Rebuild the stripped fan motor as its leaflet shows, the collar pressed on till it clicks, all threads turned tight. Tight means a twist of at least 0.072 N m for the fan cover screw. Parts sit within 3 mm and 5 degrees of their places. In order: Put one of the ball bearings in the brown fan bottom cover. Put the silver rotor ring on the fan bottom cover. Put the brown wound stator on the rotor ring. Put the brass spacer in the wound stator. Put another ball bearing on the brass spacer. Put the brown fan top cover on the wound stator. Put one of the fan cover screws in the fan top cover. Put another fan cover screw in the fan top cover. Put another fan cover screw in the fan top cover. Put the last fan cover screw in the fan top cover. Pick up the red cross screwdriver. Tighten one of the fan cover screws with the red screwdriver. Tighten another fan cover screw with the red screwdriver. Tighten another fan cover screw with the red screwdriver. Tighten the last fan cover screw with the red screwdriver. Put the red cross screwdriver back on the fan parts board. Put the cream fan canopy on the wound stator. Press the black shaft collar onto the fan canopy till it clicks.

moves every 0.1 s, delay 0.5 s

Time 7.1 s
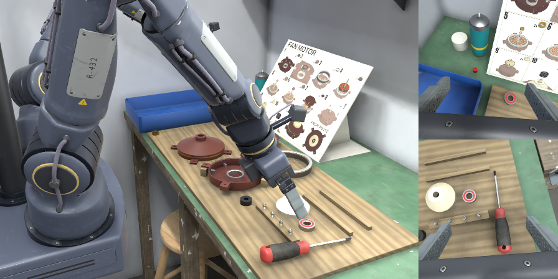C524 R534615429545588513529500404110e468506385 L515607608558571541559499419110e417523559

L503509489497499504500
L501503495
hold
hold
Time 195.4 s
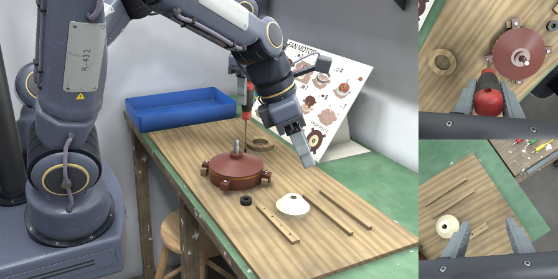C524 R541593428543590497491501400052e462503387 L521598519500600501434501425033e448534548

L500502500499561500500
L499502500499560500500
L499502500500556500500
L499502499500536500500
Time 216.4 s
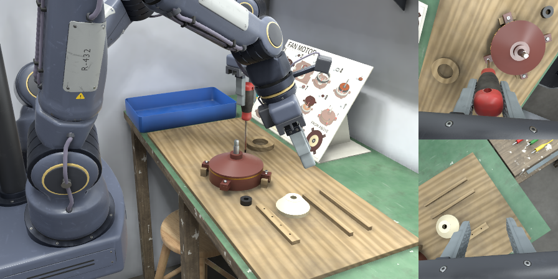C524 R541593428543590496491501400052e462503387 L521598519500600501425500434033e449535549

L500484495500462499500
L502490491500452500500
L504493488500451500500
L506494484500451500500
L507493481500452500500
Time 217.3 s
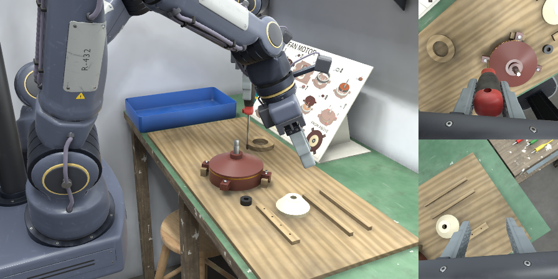C524 R541593428543590496491500400052e462503387 L522593515500600500480500402033e449531543

L507495479499450500500
L507497480500450500500
L506497483500452500500
L505499486500451500500
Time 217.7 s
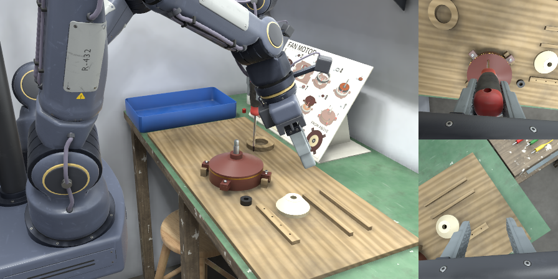C524 R541593428543590496491500400052e462503387 L526590507500600501551501414033e453528535

L502502491500451500500
L501504494500454500500
L500502497500471499500
hold
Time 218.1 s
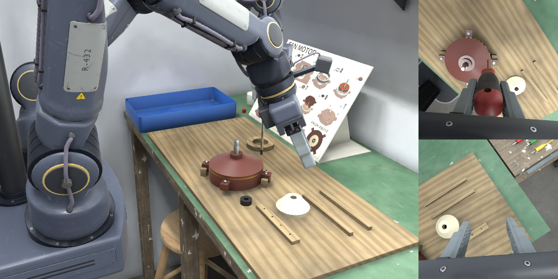C524 R541593428543590496491500400052e462503387 L530589497500600500596500471033e457528525

hold
L499499501500500500500
hold
L499501500
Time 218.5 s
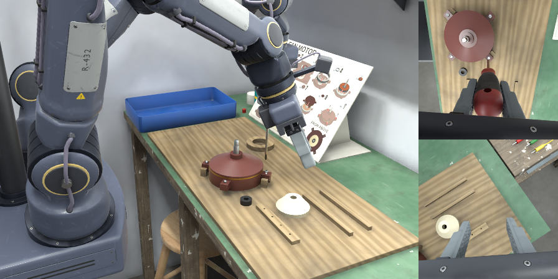C524 R541593428543590496491501400052e462503387 L532590493500600500591500541033e458527519

L499508500
L499515501
L499515501
L499511501
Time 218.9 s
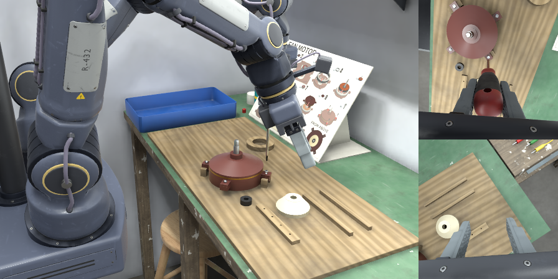C524 R541593428543590497491501400052e462503387 L532590492500600500587500549033e458527519

L499508501
L498507500500504500500
L499504500500524500500
L499504500500547500500
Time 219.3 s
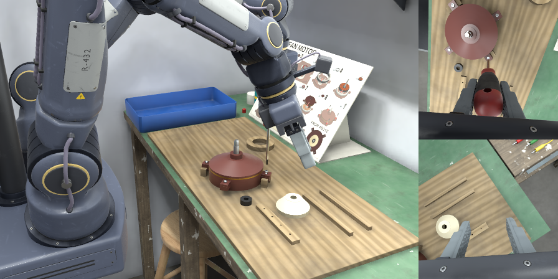C524 R541593428543590497491501400052e462503387 L532593492500600500587500549033e459528519

L499503501500558500500
L499503501500559500500
L499503501500561500500
L499503501500560500500
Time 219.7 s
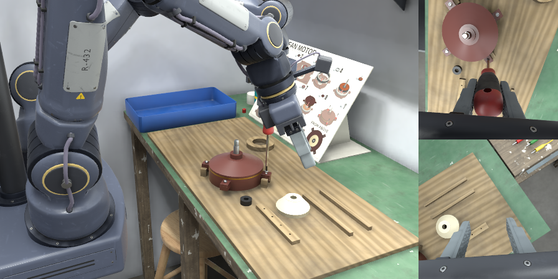C524 R541593428543590497491501400052e462502387 L532597493500600500588500548033e459529520

L499503501500560499500
L499503501500561499500
L499503501500560499500
L500503500500560499500
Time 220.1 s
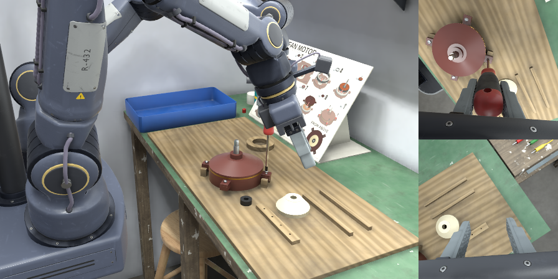C524 R541593428543590497491501400052e462503387 L532597492500600500596500472032e461532523

L500503500500560500500
L500503500500559499500
L499503501500559499500
L499503501499560499500
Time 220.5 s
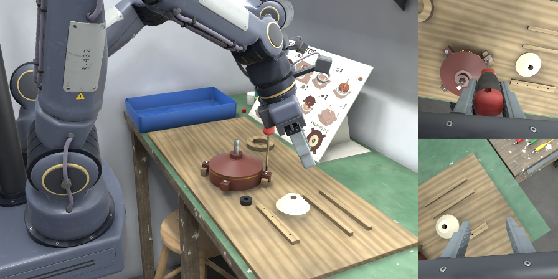C524 R541593428543590497491501400052e462503387 L532597493500600500538500408032e462535527

L500503501499560499500
L500503500500561499500
L500503500500560499500
L500503500500559500500
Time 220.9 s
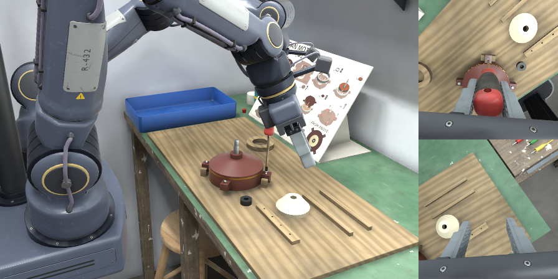C524 R541593428543590497491501400052e462503387 L532597492500600501452500412032e463539529

L500503500500561500500
L499503500500561499500
L499503500499560499500
L499503500499557500500
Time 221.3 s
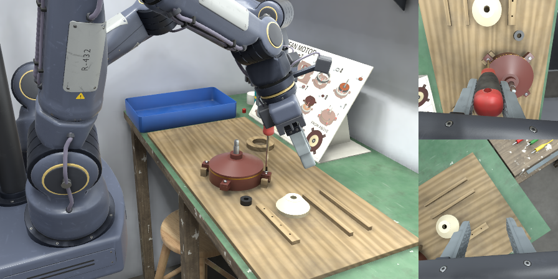C524 R541593428543590497491501400052e462503387 L532598493500600500401500483032e464542531

L500503500500534500500
L499503500500513500500
hold
hold
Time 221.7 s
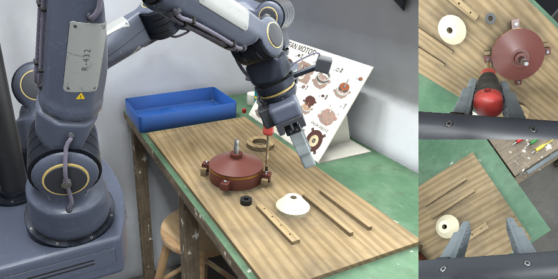C524 R541593428543590497491501400052e462503387 L532598493500600501424500566032e465545533

L499499500
L499495500499496500500
L499495500499476500500
L498496500500454499500
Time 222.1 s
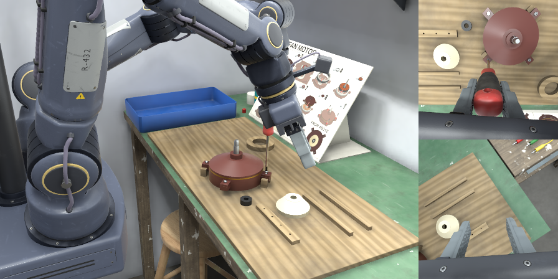C524 R541593428543590497491501400052e462503387 L532598493500600500469500595033e466547533

L498498500500443500500
L499499500500441500500
L499499500500441500500
L499499500499442500500
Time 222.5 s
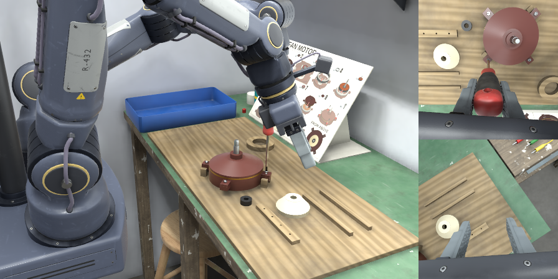C524 R541593428543590496491500400052e462503387 L533597493500600500467500594033e466547533

L499499500500442499500
L499498500500440500500
L498498500500439500500
L498499501500439500500
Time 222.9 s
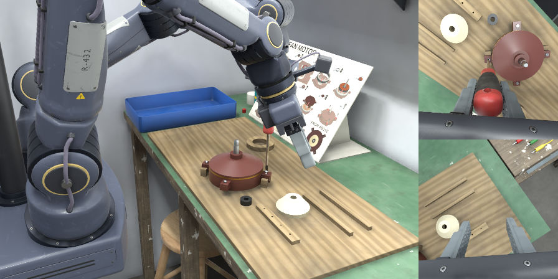C524 R541593428543590496491501400052e462503387 L533597493500600500410500543033e465544532

L499500500500441499500
L499499500500440499500
L498499501500441500500
L499499501499441500500
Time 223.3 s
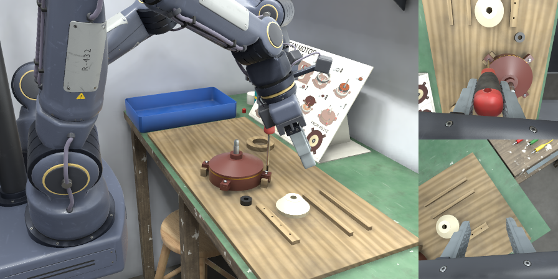C524 R541593428543590496491501400052e462503387 L533596492500600500409500458033e464541530

L499499500499440500500
L498498500500440500500
L498499500500441500500
L499499500500441500500
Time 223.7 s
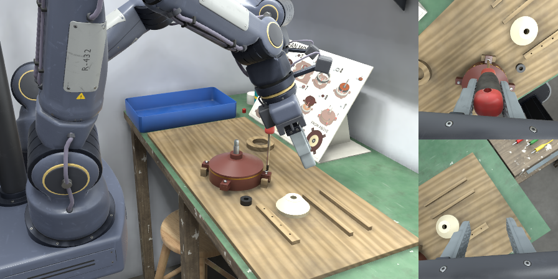C524 R541593428543590496491501400052e462503387 L533596493500600500477501403033e463537529

L499499501500440500500
L499499500500440500500
L498499500500441500500
L498500500500444500500
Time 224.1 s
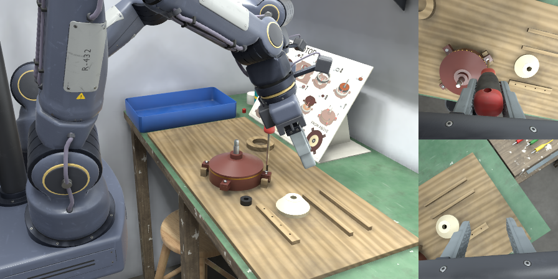C524 R541593428543590496491501400052e462503387 L533596493500600500561500421033e461534526

L499503500500466500500
L499505501500491500500
L499504501500523500500
L499503501500548500500
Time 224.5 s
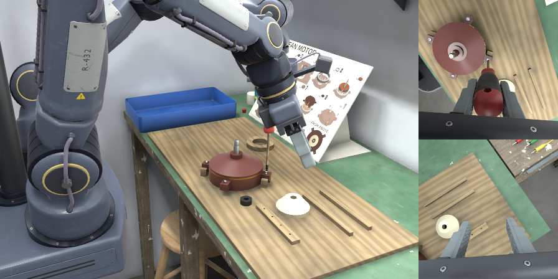C524 R541593428543590496491501400052e462503387 L533596493500600500600500498033e460531523

L499503501500557500500
L499502501500560500500
L499502501500560500500e502507506
L499502501500561500500
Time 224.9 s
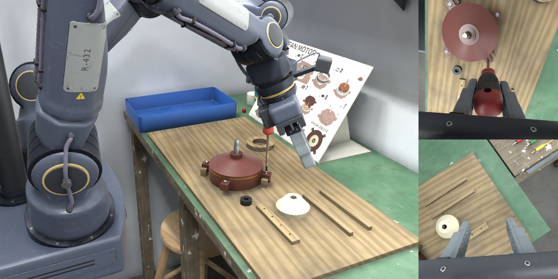C524 R541593428543590497491501400052e462503387 L533597493500600500588500548033e460529521

L499502501500560499500
L499502501500560499500
L499502501500562500500
L499502501500561500500
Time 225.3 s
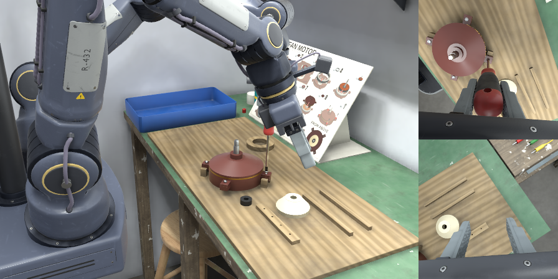C524 R541593428543590497491501400052e462503387 L533598492500600500596501473032e461533524

L499502501500561499500
L499502501500561499500
L500502500500561500500
L500502501499560500500
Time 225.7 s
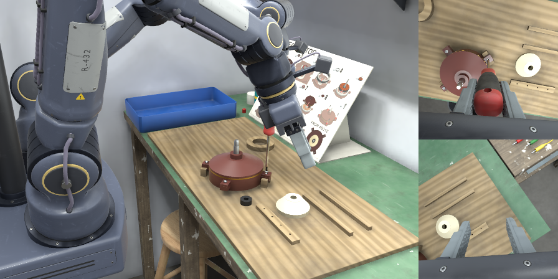C524 R541593428543590497491501400052e462503387 L532598493500600500539500408032e462535527

L499502501499562499500
L499502500499561499500
L500502500500560500500
L500502500500561500500
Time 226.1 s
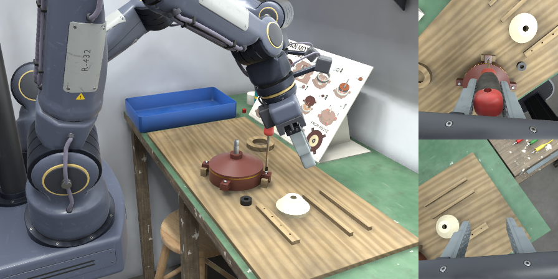C524 R541593428543590497491501400052e462503387 L532598493500600501451501413032e463539529

L499502500499560500500
L499502500499561499500
L499502500499561500500
L499502500499556500500
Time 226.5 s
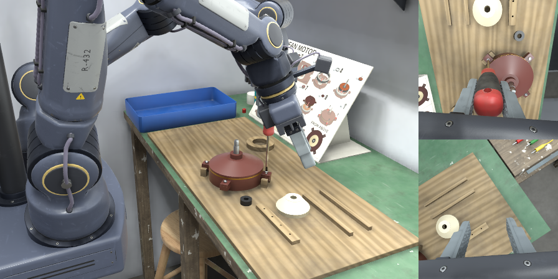C524 R541593428543590497491501400052e462503387 L532598493500600500402500482032e464542531

L499502500500536500500
hold
hold
L499502500499501500500
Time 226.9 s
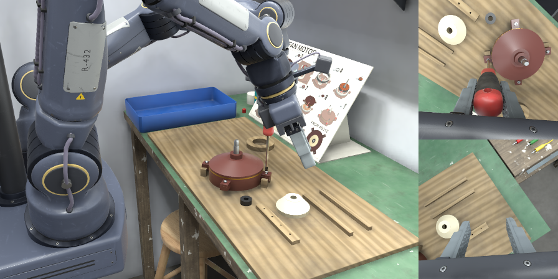C524 R541593428543590497491501400052e462503387 L532598493500600500425500566032e465545533

hold
hold
L499498500
L499495500500496500500
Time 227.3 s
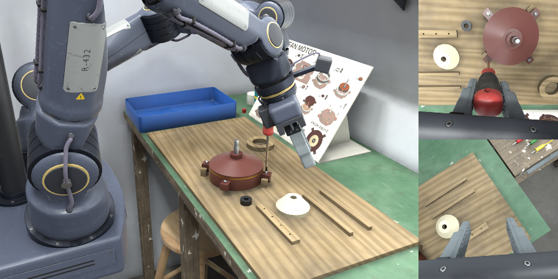C524 R541593428543590497491501400052e462503387 L532598493500600500469500595033e466547533

L498495500500475499500
L498497500500453499500
L498498500499444500500
L499498500499441500500
L499499501500441500500
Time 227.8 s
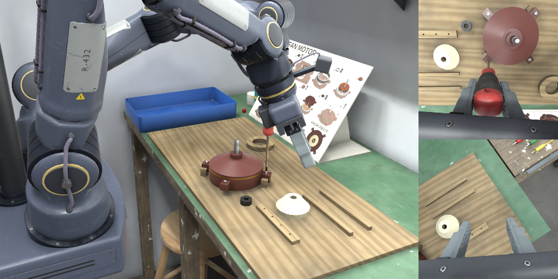C524 R541593428543590496491501400052e462503387 L533598493500600500469500595033e466547533

L499499501500440500500
L499499500500440500500
L499499500500441499500
L499499500500439499500
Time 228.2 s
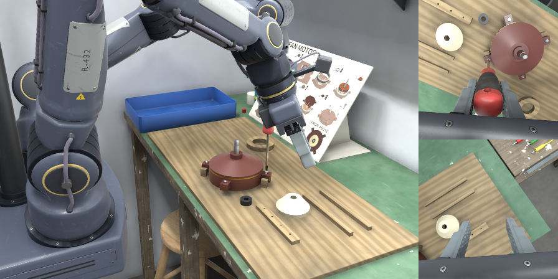C524 R541593428543590497491501400052e462503387 L532597493500600500422500563033e465545533

L498499500500440500500
L498499500499441500500
L499499501500440500500
L499499501500440500500
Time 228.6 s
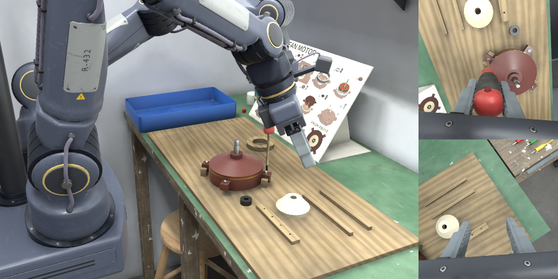C524 R541593428543590496491501400052e462503387 L533597493500600500402500480033e464542531

L499499500500441500500
L498499500500440500500
L498499500500440500500
L499499500500440500500
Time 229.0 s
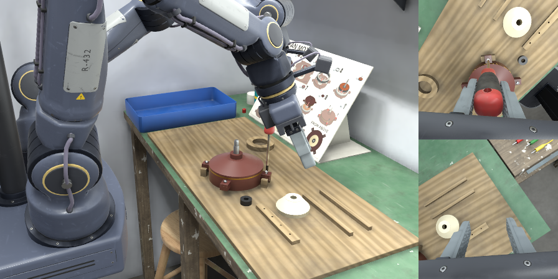C524 R541593428543590496491501400052e462503387 L532597492500600500455500411033e463538529

L499499500500442500500
L499499501500440500500
L498498500500441500500
L498498500500440500500
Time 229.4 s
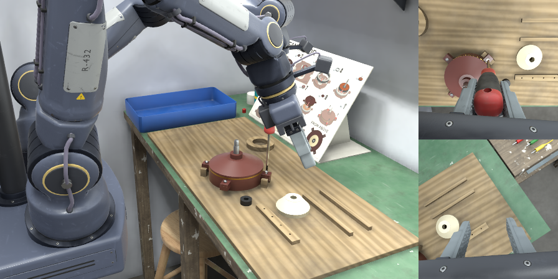C524 R541593428543590496491501400052e462503387 L533597493500600500542500409033e462535527

L499500500500445500500
L499503500500465500500
L499505501500491500500
L498504501500523500500
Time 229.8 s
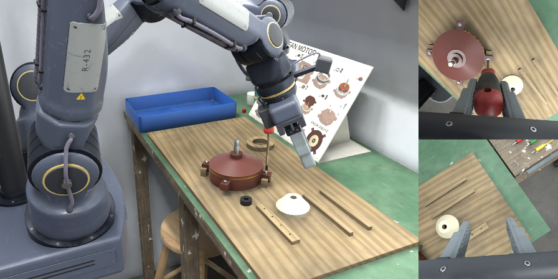C524 R541593428543590496491501400052e462503387 L533597493500600500597500475033e461532524

L498503500500547500500
L499502501500558500500
L499502501500561500500
L499502501500561500500
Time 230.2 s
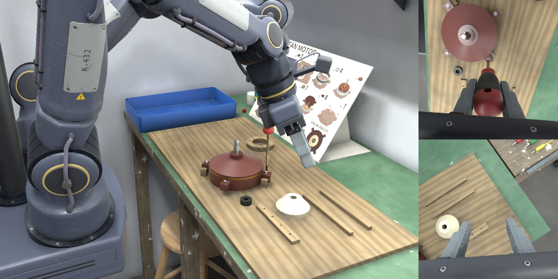C524 R541593428543590497491501400052e462503387 L533597492500600500588500548033e460530521

L499502501500560500500
L499502501500561500500
L499502501500560500500
L499502501500561499500
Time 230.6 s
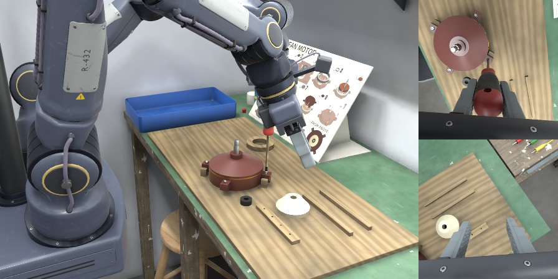C524 R541593428543590497491501400052e462503387 L532598492500600500600500494032e461532523

L499502501500561499500
L499502501500562499500
L500502501500561500500
L500502501499559500500
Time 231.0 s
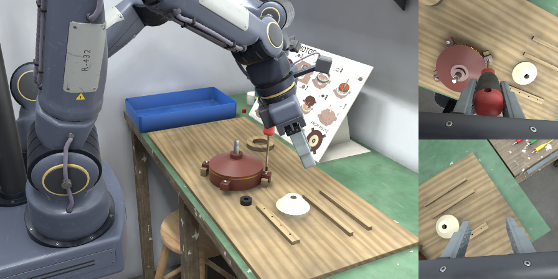C524 R541593428543590497491501400052e462503387 L532598492499600500559501419032e462535526

L500502500499560500500
L499502500500561499500
L499502500500561499500
L499502501499560500500
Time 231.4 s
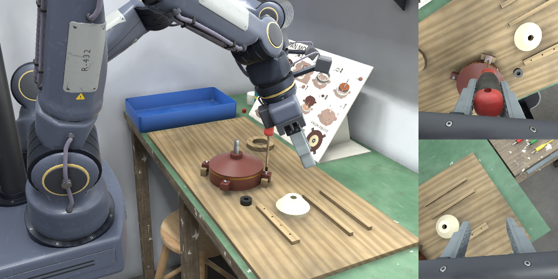C524 R541593428543590497491501400052e462503387 L532598492500600501472501404032e463539529

L500502501499560500500
L499502500499561500500
L499502500500560500500
L499502500500561500500
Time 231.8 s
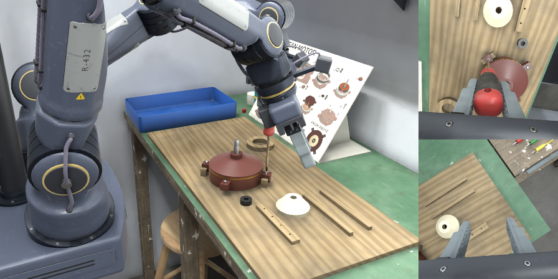C524 R541593428543590497491501400052e462503387 L532598493500600501408500461032e464542531

L499502500499557500500
L499502500499537500500
L499502500
hold
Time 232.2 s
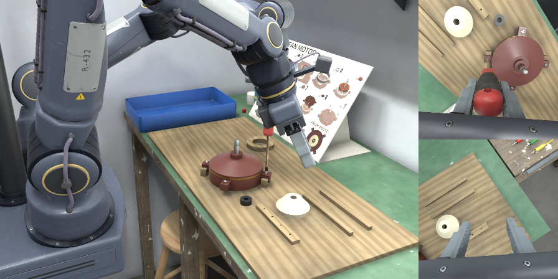C524 R541593428543590497491501400052e462503387 L532598493500600500412500547032e465545533

L499502500499501500500
hold
hold
L499498500
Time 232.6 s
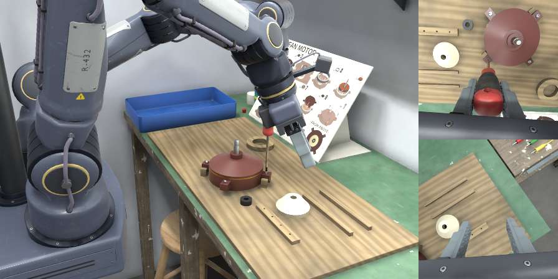C524 R541593428543590496491501400052e462503387 L532598493500600500467500595032e466548534

L499495500500496500500
L499495500500475500500
L498497500499453500500
L498498500499443499500
L499499500500442500500
L499499500500441500500
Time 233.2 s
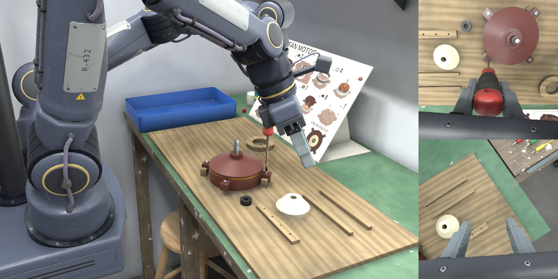C524 R541593428543590496491501400052e462503387 L533598493500600500470500595033e466548534

L499499501500440500500
L498499501500440500500
L499499500500441500500
L499498500500440499500
